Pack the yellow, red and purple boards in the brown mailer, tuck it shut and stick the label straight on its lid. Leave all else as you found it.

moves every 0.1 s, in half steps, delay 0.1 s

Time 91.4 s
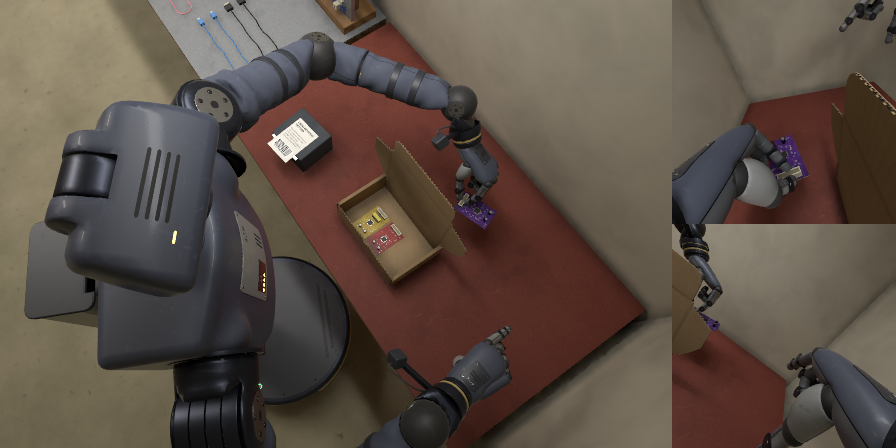C572 R558720256534591526573458554072t515488623i515605624m506544575r490540566l478539560e471724185 L563738338483592465418506558000t516463624i516444625m507455563r490457556l478458551e480693402

L509406441503470497500t502482493i503518492e527458502
L500412434505466497500t503479492i504520491
L490420426505466497500t503477490i505523489
L477434421506466499500t503474488i505525487
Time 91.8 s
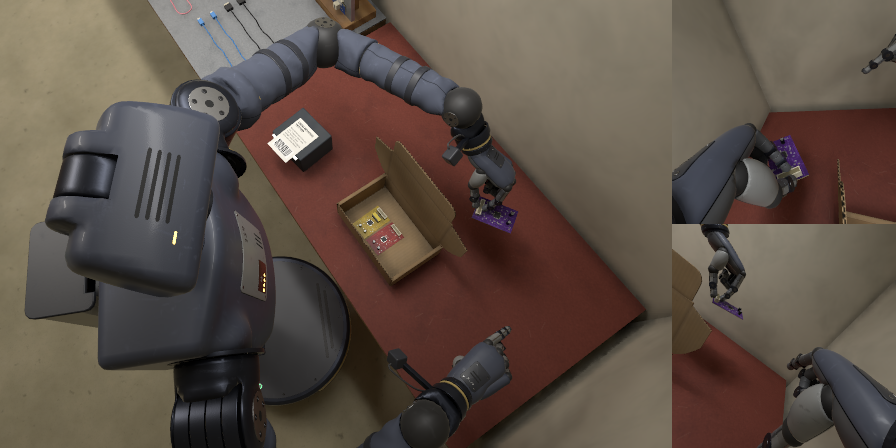C572 R558720256534591526573458554072t515488623i515605624m506544575r490540566l479539560e471724185 L565718326492594466408506539000t517462624i516444625m507455563r490457556l478458551e485685403

L466450421506466499500
L468470439504474499500
L473486459502482500500t503475489
L470498468502486502500
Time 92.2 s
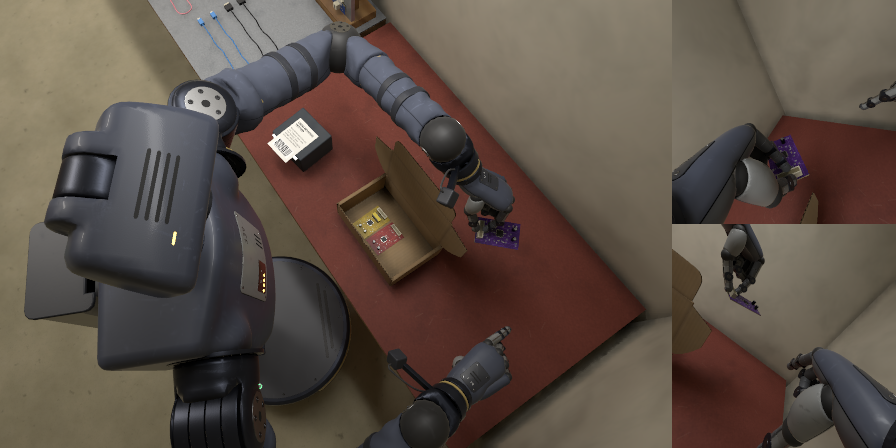C572 R558720255534591526573458554072t515488623i515605624m506544575r490540566l479539560e471724185 L560707311501595469402507517000t517462624i516444625m507455563r490457556l478458551e493683397

L462504465502484502500t502482493i503518492m500500499r500499500
L443516453500480500500t501490497i502511496
L425528447498474500500t501488496i502512495
L418542452496472501500t501485494i503515494e509542459
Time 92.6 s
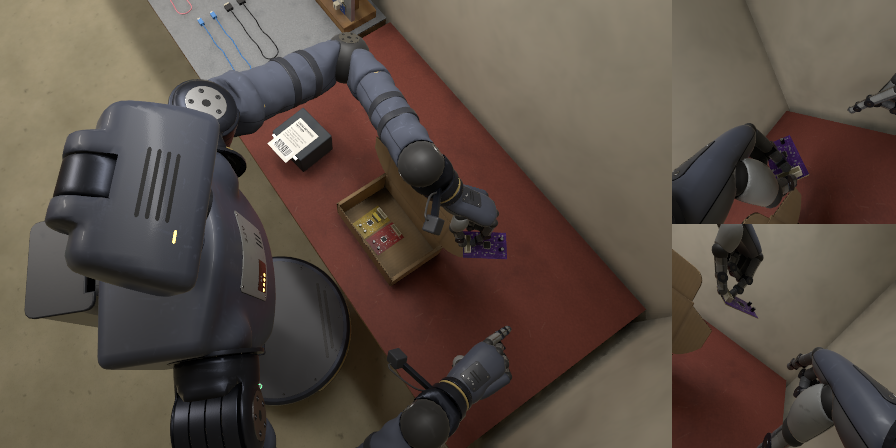C572 R558719256534591525573458554072t515488623i515605624m506544575r490540566l479539560e471724185 L551708303504595470400506505000t517462624i516444625m507455563r490457556l478458551e496686392

L423550468496472499500t502481493i503518493
L445546483496480499500t502479492i504520491
L464536494496486501500t501487495i502514494
L474536502498486500500t500490497i502512496
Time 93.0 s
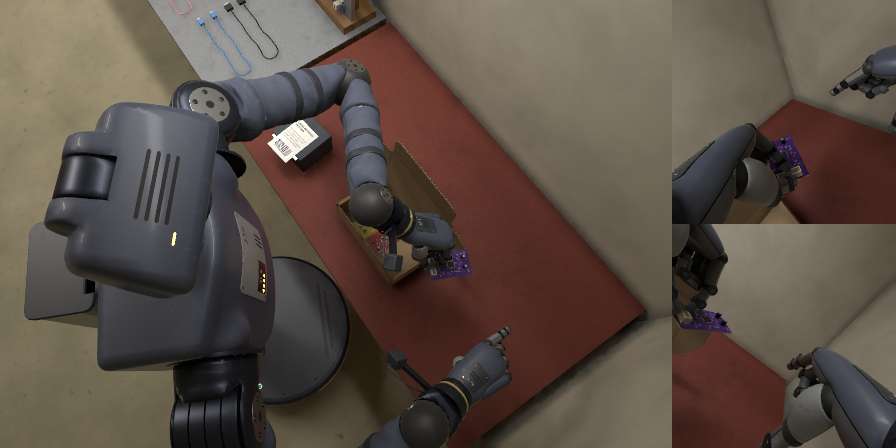C572 R558719255534591526573458554072t515488623i515605624m506544575r490540566l479539560e471724185 L536718295511594468401507486000t517462624i516444625m507455562r490457556l478458551e496696385

L471544506500482500500
L468564521502476502500e473536498
L465580536505468503500t501489496e462540504
L468584552507464503500e457540507
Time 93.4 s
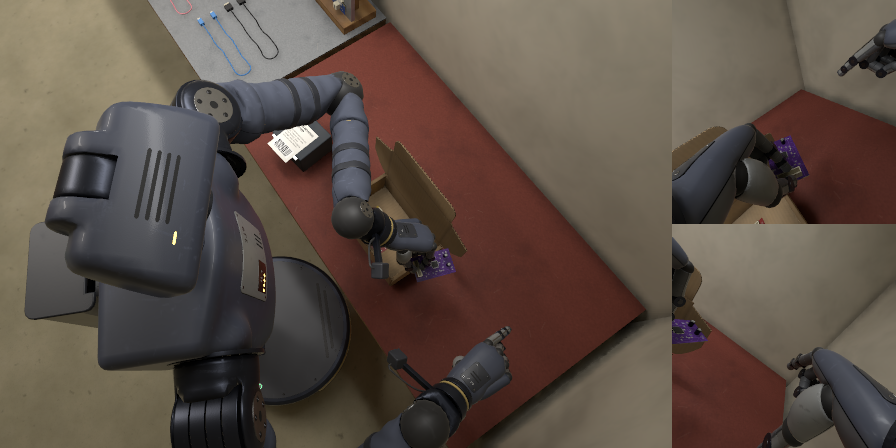C572 R558720255534591526573458554072t515488623i515605624m506544575r490540566l479539560e471724185 L530728297515594470404506472000t517463624i516444625m507455562r490457556l478458551e492703383

L472578559509464504500t501487495i502513494e457534511
L479566556511470506500t501489496i502512495e465524510
L483550545510478506500t501487496i502513495e475514508
L491528524507488503500t501489496i502511496
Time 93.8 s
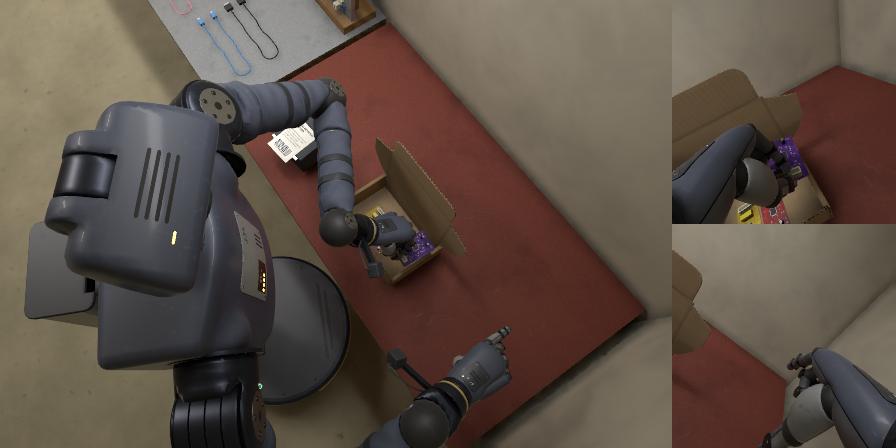C572 R558719256534591526573458554072t515488623i515605624m506544575r490540566l478539560e471724185 L525744309518596479414506450000t517463624i516444625m507455562r490457556l478458551e483710385

hold
L500500500
L500498500500500500500
hold
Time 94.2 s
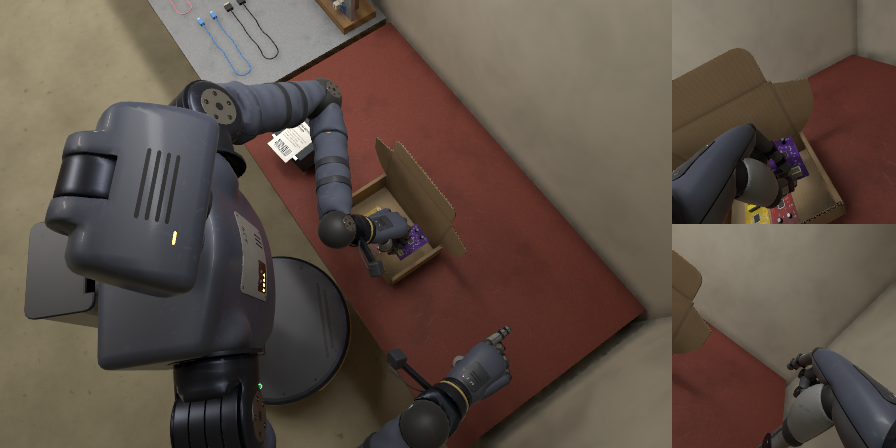C572 R558720255534591526573458554072t515488623i515605624m506544575r490540566l478539560e471725185 L524748312518597483417506445000t517462624i516444625m507455562r490457556l478458551e481711386

hold
hold
hold
L500500500
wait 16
Lt500490497i502512495
hold
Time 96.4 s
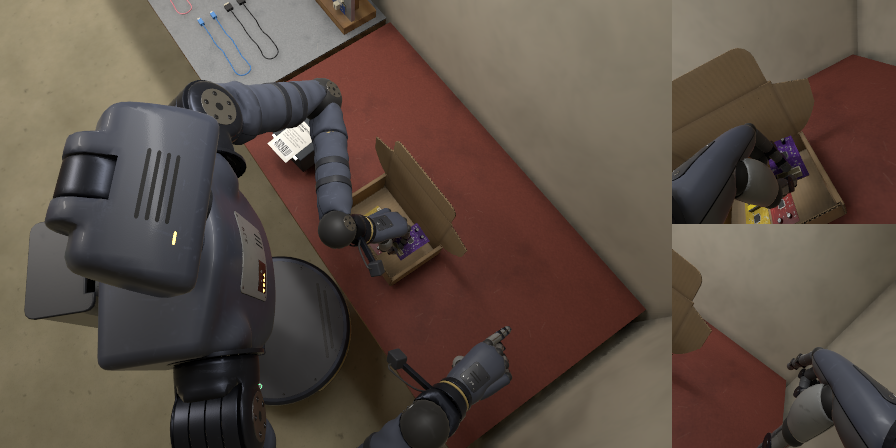C572 R558719255534591526573458554072t515488623i515605624m506544575r490540566l479539560e471725185 L524748312518597483417506445000t517462624i516444625m507455562r490457556l478458551e481711386

hold
hold
hold
hold
hold
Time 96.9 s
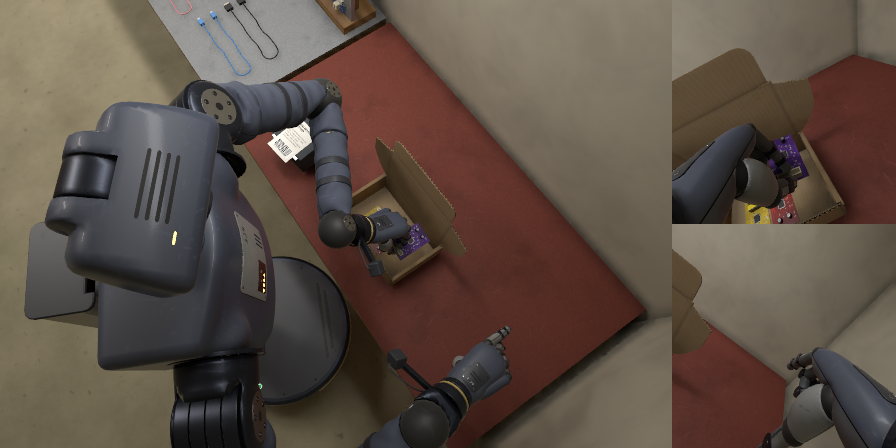C572 R558719255534591526573458554072t515488623i515605624m506544575r490540566l479539560e471725185 L524748312518597483417506445000t516463624i516444625m507455562r490457556l478458551e481711386

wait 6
Lt501488496i502511496
hold
hold
L505530503
L510560506
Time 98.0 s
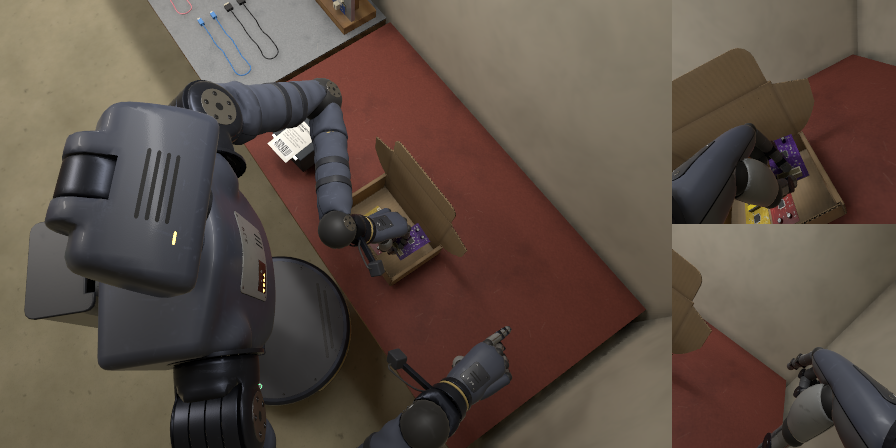C572 R558719255534591526573458554072t515488623i515605624m506544575r490540566l479539560e471725185 L524748312518597483417506445000t516463624i516444625m507455562r490457556l478458551e481711386

L514584509500498500500t501487495i502513495e479512505
L517592511t501484494i503515494e482512500
L510580508t501482493i503518492e484512500
L503558503t501480492i503521491e487512497
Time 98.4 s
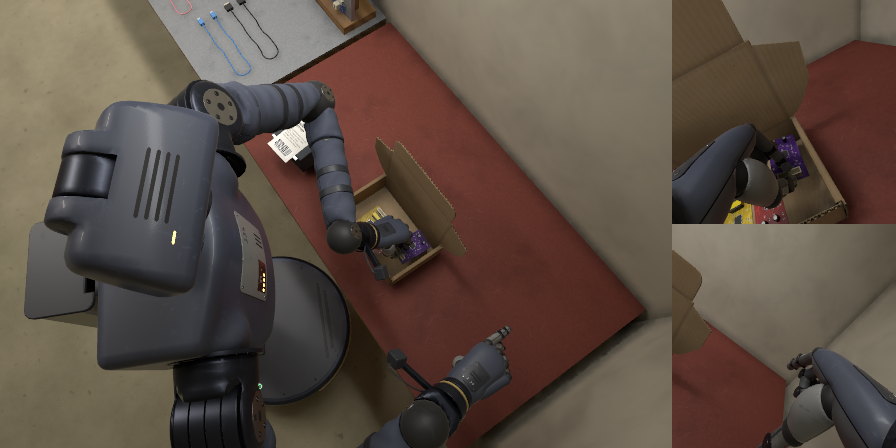C572 R558719256534591525573458554072t515488623i515605624m506544575r490540566l478539560e471724185 L527766314518597483417506444000t516462624i518444625m507455562r490457556l478458551e478713386

L500542500t502477491i503524489e491510496
L500534500t502482493i503519492
L500522500t501494498i501506498
L500510500t500501500i500499500
